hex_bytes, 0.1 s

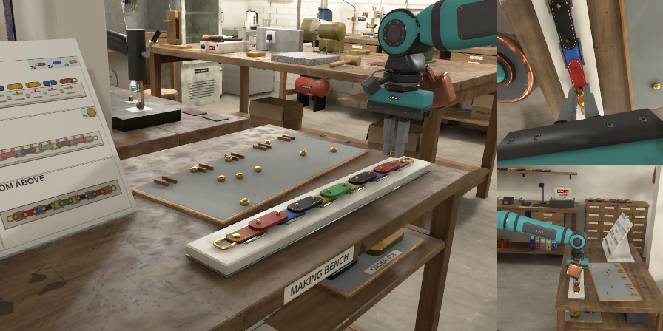R 291 274 931, 0 100 0, -73 0 68, 14. Camera 333, 1 32 95, 100 -2 0

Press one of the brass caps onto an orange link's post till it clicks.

7FB7FE81F800800800FFD
